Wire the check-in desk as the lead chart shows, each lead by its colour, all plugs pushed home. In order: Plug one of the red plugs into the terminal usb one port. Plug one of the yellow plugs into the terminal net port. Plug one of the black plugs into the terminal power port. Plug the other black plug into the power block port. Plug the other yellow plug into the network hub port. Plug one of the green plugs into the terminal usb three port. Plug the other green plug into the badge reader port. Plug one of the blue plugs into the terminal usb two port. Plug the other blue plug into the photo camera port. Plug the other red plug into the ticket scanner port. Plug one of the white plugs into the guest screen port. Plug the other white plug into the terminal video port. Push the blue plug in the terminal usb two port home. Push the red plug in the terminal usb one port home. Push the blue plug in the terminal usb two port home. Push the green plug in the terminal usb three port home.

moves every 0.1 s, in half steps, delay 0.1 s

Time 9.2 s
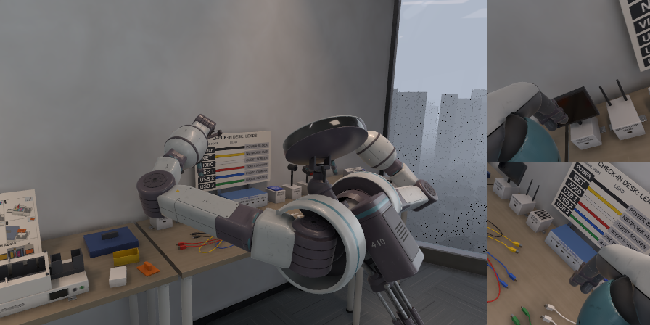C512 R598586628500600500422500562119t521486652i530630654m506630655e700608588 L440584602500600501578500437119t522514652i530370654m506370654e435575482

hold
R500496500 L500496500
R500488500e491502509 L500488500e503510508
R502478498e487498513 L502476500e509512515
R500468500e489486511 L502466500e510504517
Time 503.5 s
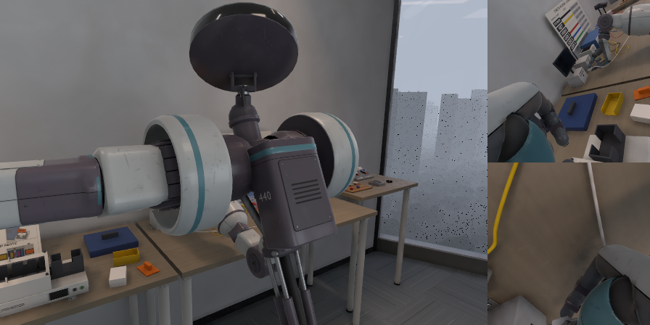C512 R416647611410521538505592461000t521546653i526570656m509555579e521645511 L331591469500598518470517406009t524462633i526420635m509446593e363539333

hold
hold
hold
hold
hold
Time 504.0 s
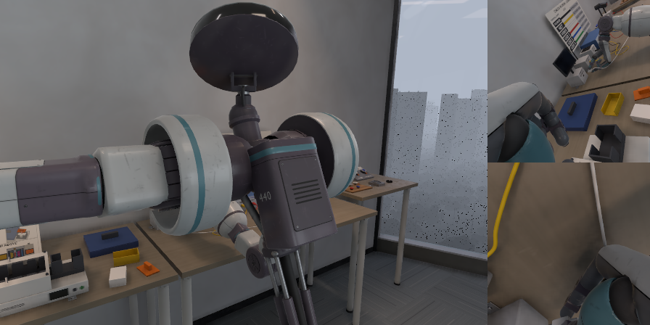C512 R416648612410521538505592461000t520546653i526570656m509555579e521645511 L331591469500598518470517406009t524462633i526420635m509446593e363539333

hold
hold
hold
hold
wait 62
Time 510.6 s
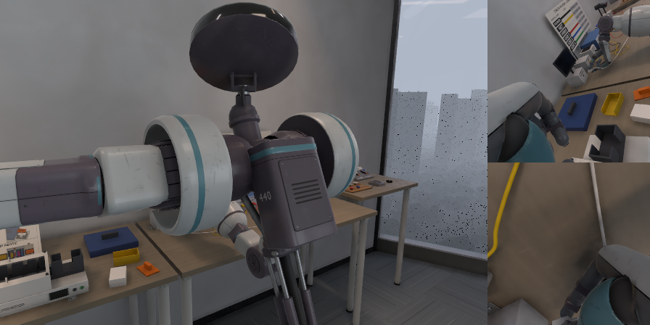C512 R416648612410521538505592461000t520546653i526570656m509555579e521645511 L331591469500598518470517406009t524462633i526420635m509446593e363539333

hold
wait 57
R496502504500500498500
R491504509500500496500
R487506513501500494500
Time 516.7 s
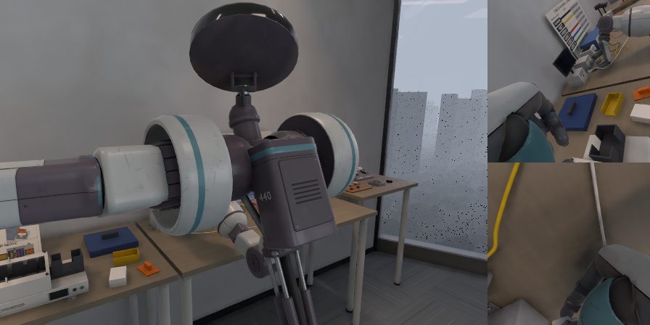C512 R415648612410522538506592461000t520546653i526570656m509555579e520644512 L331591469500598518470517406009t524462633i526420635m509446593e363539333

R482506514501500494500
R485506513
R489506509
hold
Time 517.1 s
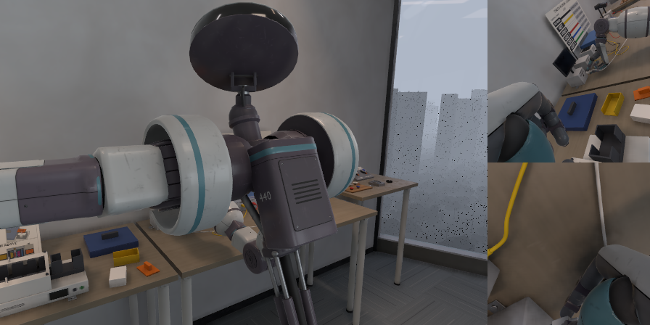C512 R412650615411525538509592461000t520546653i526570656m509555579e518642515 L330591469500598518470517406009t524462633i526420635m509446593e363539333

R498498502
hold
hold
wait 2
R498502500
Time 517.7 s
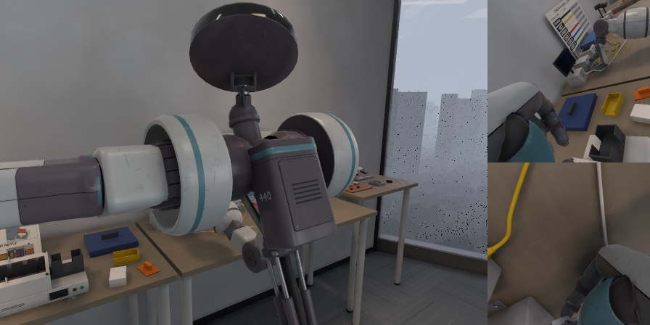C512 R412650615411525538509592461000t520546653i526570656m509555579e518641515 L331591469500598518470517406009t524462633i526420635m509446593e363539333

R494502501
R492504503
R490504503e501496508
R490506503e501496506
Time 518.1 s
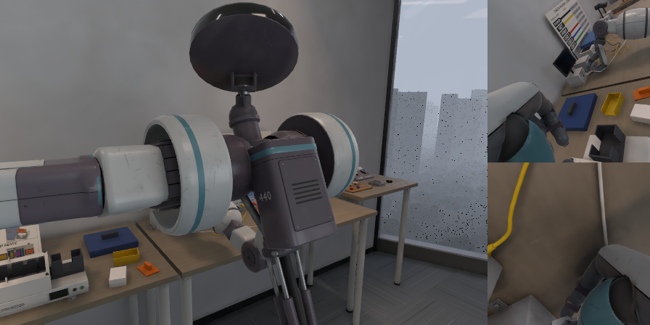C512 R410650616411525538509592461000t520546653i526570656m509555579e517641515 L331591469500598518470517406009t524462633i526420635m509446593e363539333

R492504503
R496502504
R498502502
R498500502
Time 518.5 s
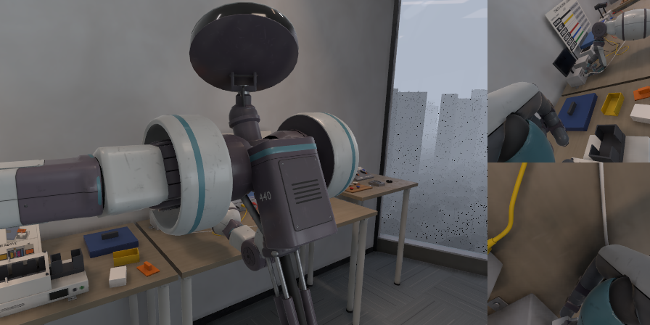C512 R409651617411525538509592461000t520546653i526570656m509555579e517640516 L331591469500598518470517406009t524462633i526420635m509446593e363539333

hold
R498500502
hold
hold
